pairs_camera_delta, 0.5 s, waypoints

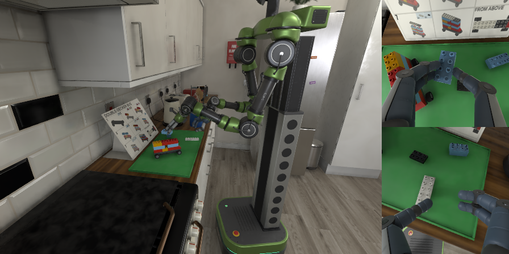R 27 17 1328, -67 71 23, -24 -50 83, 43, tips 0 -31 130, 12 30 131, -12 29 131. L -138 21 1171, -64 71 28, 22 -19 96, 24, tips 0 21 144, 12 -18 145, -12 -23 146. Base. Camera 1460, 0 -94 -35

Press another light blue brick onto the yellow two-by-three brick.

R: position x=+0 y=+0 z=+0 rotation rx=+0.1 ry=+0.0 rz=+0.0 grip=+1 thumb thumb_x=+0 thumb_y=+0 thumb_z=+0 index index_x=+0 index_y=+0 index_z=+0 middle middle_x=+0 middle_y=+1 middle_z=-1 | L: position x=-19 y=+11 z=-68 rotation rx=-1.5 ry=-22.0 rz=-8.0 grip=-15 thumb thumb_x=+0 thumb_y=-18 thumb_z=-6 index index_x=+0 index_y=+11 index_z=-3 middle middle_x=+0 middle_y=+20 middle_z=-7 | base forward=+0 left=+0 turn_left=+0.0
